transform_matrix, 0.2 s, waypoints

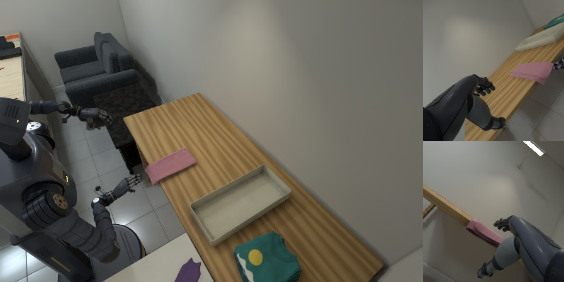R 389 40 795, 81 9 -57, 57 7 82, 96, tips 15 -12 123, 21 106 124, 4 107 125, -13 107 122, -28 105 102. L 357 364 1023, 38 -18 -91, -82 38 -42, 68, tips 15 -6 124, 21 -88 125, 4 -88 125, -12 -88 122, -27 -87 110. Base. Camera 327 -858 1896, 39 61 -69, 84 -54 0
right matrix: -0.116 0.569 0.814 0.389 0.993 0.069 0.093 0.040 -0.003 0.819 -0.573 0.795; gripper: 0.096; thumb: 0.015 -0.012 0.123; index: 0.021 0.106 0.124; middle: 0.004 0.107 0.125; ring: -0.013 0.107 0.122; little: -0.028 0.105 0.102
left matrix: -0.422 -0.823 0.381 0.357 -0.907 0.383 -0.177 0.364 0.000 -0.420 -0.907 1.023; gripper: 0.068; thumb: 0.015 -0.006 0.124; index: 0.021 -0.088 0.125; middle: 0.004 -0.088 0.125; ring: -0.012 -0.088 0.122; little: -0.027 -0.087 0.110
base: 0.000 0.000 0.000

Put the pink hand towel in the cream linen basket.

right matrix: -0.116 0.554 0.824 0.394 0.993 0.066 0.095 0.041 -0.002 0.830 -0.558 0.794; gripper: 0.090; thumb: 0.015 -0.002 0.125; index: 0.021 0.099 0.126; middle: 0.004 0.098 0.126; ring: -0.013 0.099 0.122; little: -0.028 0.099 0.105
left matrix: -0.423 -0.823 0.379 0.357 -0.906 0.384 -0.177 0.364 0.000 -0.419 -0.908 1.023; index: 0.021 -0.089 0.125; middle: 0.004 -0.089 0.125; ring: -0.013 -0.088 0.122; little: -0.028 -0.090 0.109
